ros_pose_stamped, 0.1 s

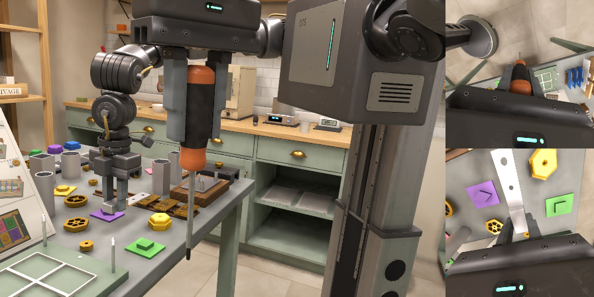R 564 -9 73, 1 0 -100, -75 66 0, 28. L 460 400 329, 0 0 -100, 93 37 0, 29. Base. Camera 512 718 388, -24 -94 -24, -97 23 7
right_pose: {position: {x: 0.5639, y: -0.0091, z: 0.0727}, orientation: {x: -0.414, y: 0.910, z: -0.001, w: 0.004}}
right_gripper: {position: 0.0276}
left_pose: {position: {x: 0.4603, y: 0.4001, z: 0.3286}, orientation: {x: -0.563, y: -0.827, z: 0.000, w: 0.002}}
left_gripper: {position: 0.0289}
base: {forward: 0.0000, left: 0.0000, turn_left: 0.000}

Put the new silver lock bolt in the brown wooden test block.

right_pose: {position: {x: 0.5641, y: -0.0089, z: 0.1225}, orientation: {x: -0.414, y: 0.910, z: -0.001, w: 0.001}}
right_gripper: {position: 0.0000}
left_pose: {position: {x: 0.4598, y: 0.3998, z: 0.3293}, orientation: {x: -0.563, y: -0.827, z: -0.001, w: 0.002}}
left_gripper: {position: 0.0002}
